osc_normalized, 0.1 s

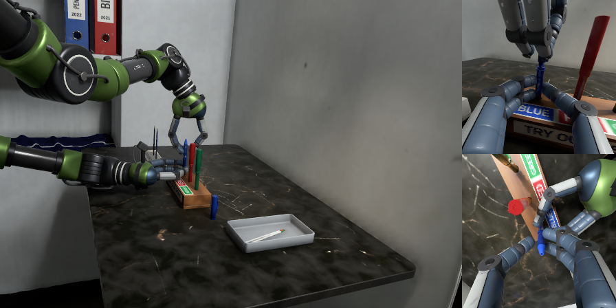R 566 254 873, 0 0 -100, -97 22 0, 11, tips 0 -15 146, 12 14 147, -12 14 147. L 556 251 814, 96 27 1, 27 -96 -1, 4, tips 0 11 145, 12 -10 146, -12 -10 146. Base. Camera 347 -709 1161, 33 90 -29, 94 -31 9

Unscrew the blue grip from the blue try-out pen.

[0.002, 0.009, 0.011, 0.001, 0.032, -0.095, 0.83, 0.000, 0.000, 0.000, 0.000, 0.000, 0.000, 0.000, 0.000, 0.000, 0.000, 0.000, 0.000, 0.000, 0.000, 0.000, 1.00, 0.000, 0.000, 0.000, 0.000, 0.000, 0.000, 0.000, 0.000, 0.000, 0.000, 0.000, 0.000]
